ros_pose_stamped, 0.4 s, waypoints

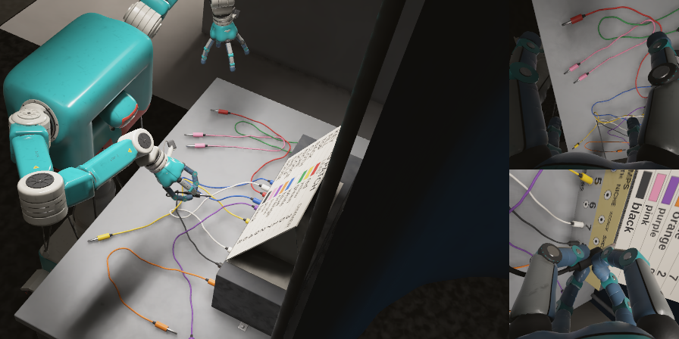R 454 -149 245, 67 25 -70, 71 -50 50, 9, tips 0 -16 122, 5 0 117, 0 6 117, -16 0 122. L 288 353 297, 16 0 -99, 69 71 12, 126, tips 0 73 123, 73 0 123, 0 -73 123, -72 0 123. Base. Camera 897 -1080 1513, -20 64 -74, 90 42 13
right_pose: {position: {x: 0.4544, y: -0.1493, z: 0.2450}, orientation: {x: 0.778, y: 0.493, z: 0.380, w: 0.081}}
right_gripper: {position: 0.0085}
right_thumb: {thumb_x: 0.0000, thumb_y: -0.0158, thumb_z: 0.1220}
right_index: {index_x: 0.0053, index_y: 0.0000, index_z: 0.1167}
right_middle: {middle_x: 0.0000, middle_y: 0.0061, middle_z: 0.1172}
right_ring: {ring_x: -0.0163, ring_y: 0.0000, ring_z: 0.1223}
left_pose: {position: {x: 0.2883, y: 0.3527, z: 0.2970}, orientation: {x: 0.379, y: 0.922, z: 0.032, w: 0.074}}
left_gripper: {position: 0.1261}
left_thumb: {thumb_x: 0.0000, thumb_y: 0.0728, thumb_z: 0.1234}
left_index: {index_x: 0.0728, index_y: 0.0000, index_z: 0.1231}
left_middle: {middle_x: 0.0000, middle_y: -0.0725, middle_z: 0.1231}
left_ring: {ring_x: -0.0723, ring_y: 0.0000, ring_z: 0.1230}
base: {forward: 0.0000, left: 0.0000, turn_left: 0.000}

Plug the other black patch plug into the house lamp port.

right_pose: {position: {x: 0.5361, y: -0.2238, z: 0.1480}, orientation: {x: 0.850, y: 0.356, z: 0.361, w: 0.140}}
right_gripper: {position: 0.0000}
right_thumb: {thumb_x: 0.0000, thumb_y: -0.0010, thumb_z: 0.1134}
right_index: {index_x: -0.0050, index_y: 0.0000, index_z: 0.1100}
right_middle: {middle_x: 0.0000, middle_y: -0.0049, middle_z: 0.1100}
right_ring: {ring_x: 0.0065, ring_y: 0.0000, ring_z: 0.1079}
left_pose: {position: {x: 0.2887, y: 0.3528, z: 0.2967}, orientation: {x: 0.379, y: 0.922, z: 0.031, w: 0.074}}
left_thumb: {thumb_x: 0.0000, thumb_y: 0.0727, thumb_z: 0.1234}
left_index: {index_x: 0.0728, index_y: 0.0000, index_z: 0.1235}
left_middle: {middle_x: 0.0000, middle_y: -0.0729, middle_z: 0.1233}
left_ring: {ring_x: -0.0727, ring_y: 0.0000, ring_z: 0.1232}
base: {forward: -0.0001, left: 0.0000, turn_left: 0.000}
